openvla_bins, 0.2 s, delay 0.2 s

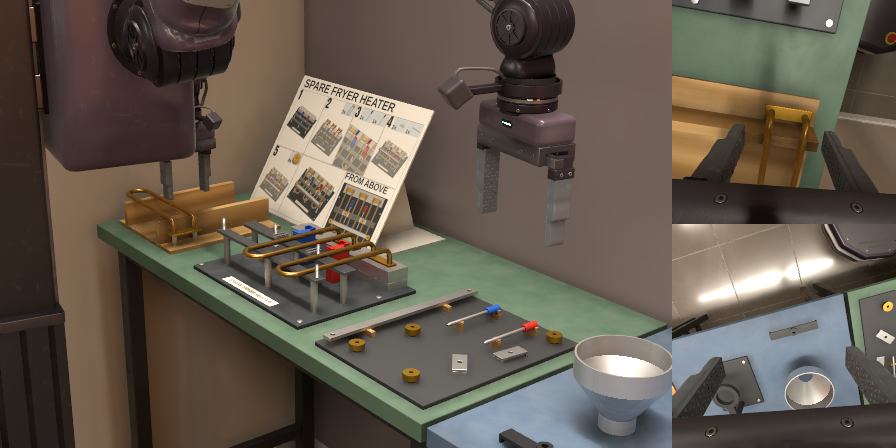R 199 -8 1128, -1 94 33, -45 -30 84, 110. L -282 -67 1962, 0 95 33, -75 22 -62, 70. Base. Camera 702, 0 -94 -33

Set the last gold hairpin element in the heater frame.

129 128 128 128 128 128 255 127 131 129 128 128 128 161 128 128 128
